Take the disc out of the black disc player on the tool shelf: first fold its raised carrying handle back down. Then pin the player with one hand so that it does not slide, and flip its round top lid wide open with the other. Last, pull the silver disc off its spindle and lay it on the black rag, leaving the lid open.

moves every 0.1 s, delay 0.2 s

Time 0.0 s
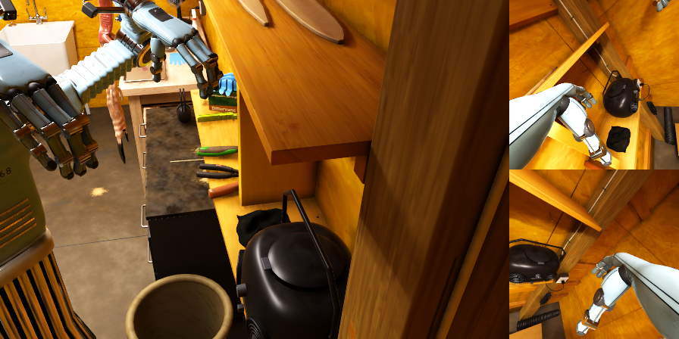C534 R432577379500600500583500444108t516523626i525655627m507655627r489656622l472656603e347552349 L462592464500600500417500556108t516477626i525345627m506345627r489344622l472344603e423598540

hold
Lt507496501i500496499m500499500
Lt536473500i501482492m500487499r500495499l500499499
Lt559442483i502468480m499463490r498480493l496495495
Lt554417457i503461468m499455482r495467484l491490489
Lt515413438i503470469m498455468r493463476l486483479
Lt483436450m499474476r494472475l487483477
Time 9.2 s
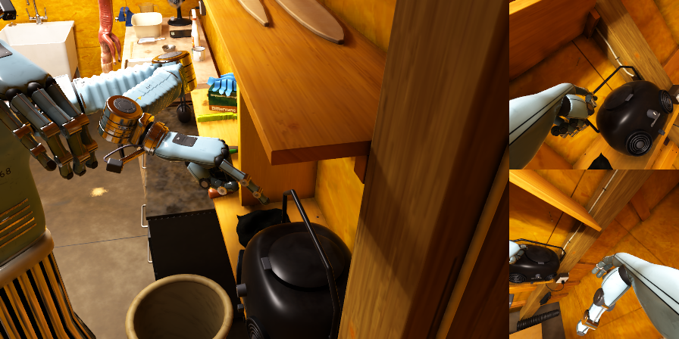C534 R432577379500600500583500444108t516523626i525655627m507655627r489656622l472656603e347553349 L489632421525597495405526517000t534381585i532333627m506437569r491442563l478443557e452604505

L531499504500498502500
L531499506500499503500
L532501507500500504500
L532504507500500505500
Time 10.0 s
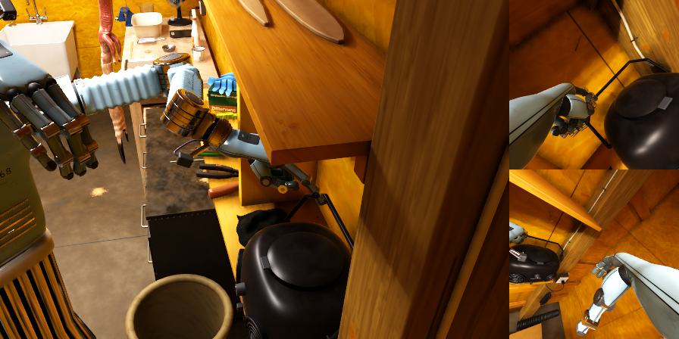C534 R432577379500600500583500444108t516523626i525655627m507655627r489656622l472656603e347553349 L515635426513599498402513513000t534381585i532334628m506437569r491442563l478443557e452606505

L521521505500500505500
L517522504500500504500
L513522502500500504500
L509519501501500503500
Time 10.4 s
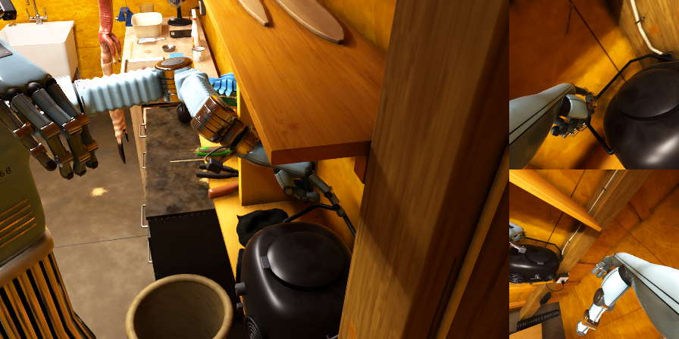C534 R432577379500600500583500444108t516523626i525655627m507655627r489656622l472656603e347552349 L524644428506600499401506513000t534381585i532333627m506437569r491442563l478443557e453608503

L506516501501500502500
L503514501500500502500
L502512501500500502500
hold
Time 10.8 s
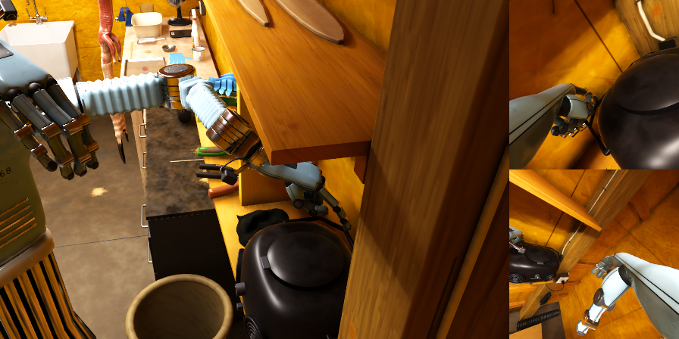C534 R432577379500600500583500444108t516523626i525655627m507655627r489656622l472656603e347552349 L527652428501600500401501514000t534381585i532333627m506437569r491442563l478443557e454611502

L500502500
hold
L500500500
R501501500 L500499500i499501501
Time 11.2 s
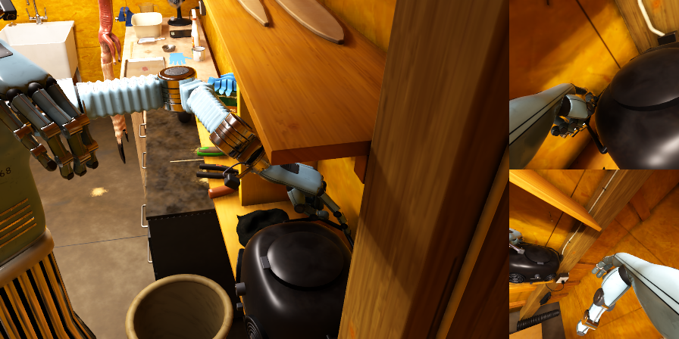C534 R432577379500600500583500444108t516523626i525655627m507655627r489656622l472656603e347552349 L528654428500600500401500514000t534381585i532333627m506437569r491442563l478443557e454612501

R506508498499497498500 L497493499500500498500
R513517496498494496500 L493484499499500496500
R520527493497490494500 L488475497499500494500
R527535491496487493500 L483470495499500491500i501500500
R531540490496485491500 L474474490498501488500e497492507
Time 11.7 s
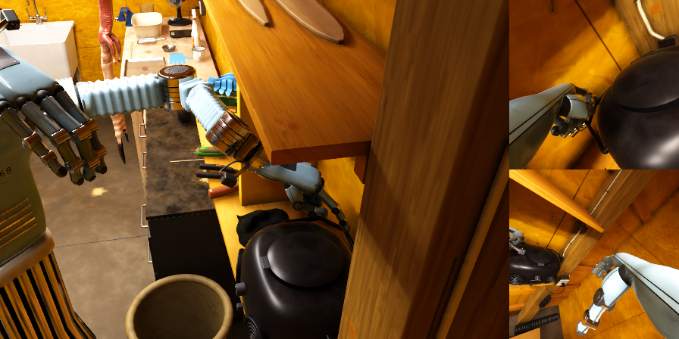C534 R436582378504600498586496450108t516523626i525655627m507655627r489656622l472656603e347557345 L526649428505600499401505513000t534381585i531334628m506437569r491442563l478443557e453610503

R532542490497485490500 L465484485498501487500e498497505
R533542490497485490500 L460496481498501487500e501503498
R533542489498485490500 L457504479498502487500
R534541488499485490500e506536483 L457508478498503487500
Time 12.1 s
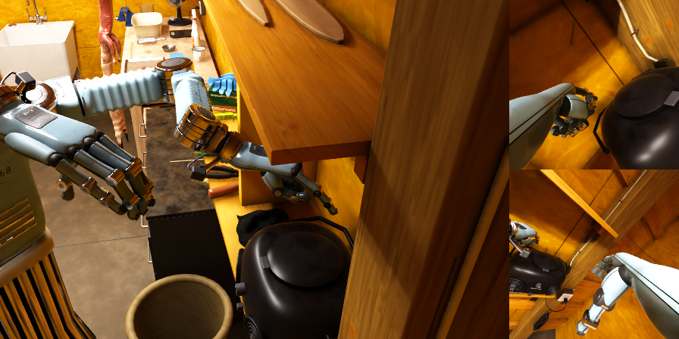C534 R451600373517598494594482471108t516523626i525655627m507655627r489656622l472656603e350570336 L515640423523597496404523514000t534381585i532334628m506437569r491442563l478443557e452609505

R535542488499485490500e507538485 L458510477498503487500
R535541489499485489500 L459511476498502487500
R535541489500486489500 L460515476498503486500
R536540489501486490500 L463520475498504486500
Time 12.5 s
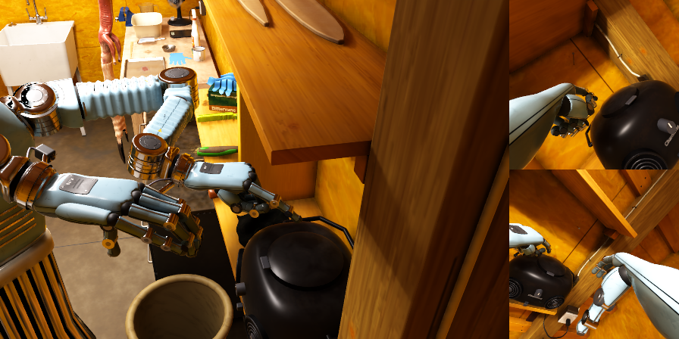C534 R466618369532595498595468493108t516523626i525655627m507655627r489656622l472656603e353586329 L497642413543590491411543516000t534381585i532334628m506437569r491442563l478443557e455617498

R537540490501487490500 L468525475497504486500e501532468
R537539493501489491500 L477531477497504486500e498532472
R537538496501491493500 L487534481497504488500e495530480
R536535502501494495500 L496530490498503492500e495522490
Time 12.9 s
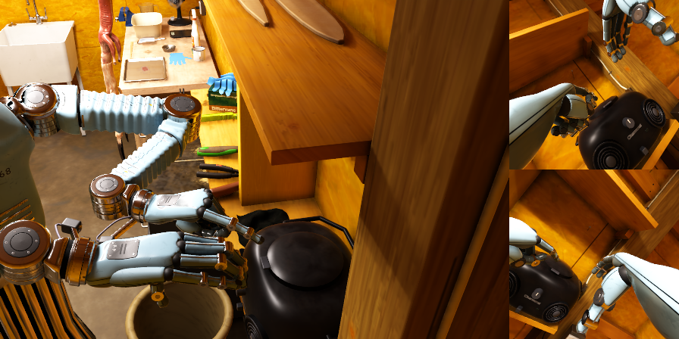C534 R483635365544590506589455512108t516523626i525655627m507655627r489656622l472656603e362605328 L483650402560578485424562518000t534381585i532334628m506437569r491442563l478443557e455631485

R532532507 L502521497499501496500
R525524508500500498500 L503510500499500498500
R518515506
R508508502 L499500500
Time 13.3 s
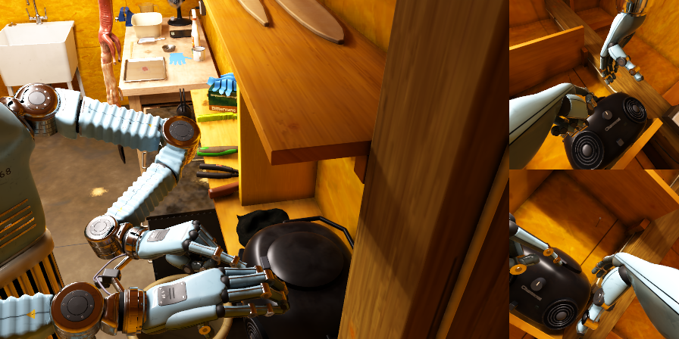C534 R498649367548587511585451519108t516523626i525655627m507655627r489656622l472656603e374618335 L483661398568571481432571519000t534381585i532334628m506437569r491442563l478443557e454638482

R502502501
hold
hold
R499503500 L506502503500501500500
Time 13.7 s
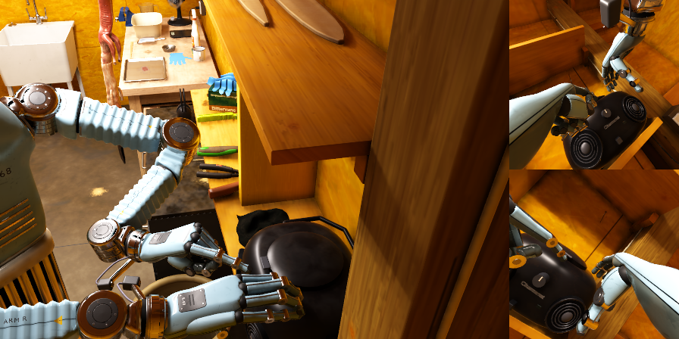C534 R501652368549587511585450518108t516523626i525655627m507655627r489656622l472656603e376621337 L483661398568570481432571518000t534381585i532334628m506437569r491442563l478443557e454638482

R499506500 L512503506
R499507501 L512501506500501500500
R499506502500501500500 L510497504500501501500
R498506501 L507492502
